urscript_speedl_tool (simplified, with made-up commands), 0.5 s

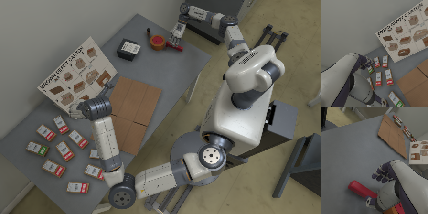R 156 1141 992, -4 100 2, -44 0 -90, 47, tips 15 19 124, 21 80 126, 4 82 125, -12 83 122, -27 85 109. L -275 811 316, 0 100 0, 92 0 -40, 96, tips 15 12 123, 21 -106 124, 4 -106 125, -13 -107 122, -28 -104 102. Base. Camera 1227, 3 92 40, 100 -3 0

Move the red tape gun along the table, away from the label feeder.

right: speedl(in_tool([0.004, 0.000, 0.086, 0.00, 0.00, 0.00]), a=5)
right: rq_move(160)
right: set_thumb([0.000, 0.021, 0.000])
right: set_index([0.000, -0.025, 0.000])
right: set_middle([0.000, -0.019, -0.001])
right: set_ring([0.000, -0.017, 0.000])
right: set_little([0.000, -0.023, 0.000])
left: speedl(in_tool([0.000, 0.000, 0.000, 0.00, 0.00, 0.00]), a=5)
left: rq_move(0)
left: set_thumb([0.000, 0.000, 0.000])
left: set_index([0.000, 0.000, 0.000])
left: set_middle([0.000, 0.000, 0.000])
left: set_ring([0.000, 0.000, 0.000])
left: set_little([0.000, 0.000, 0.000])
set_base([0.000, 0.000, 0.000])
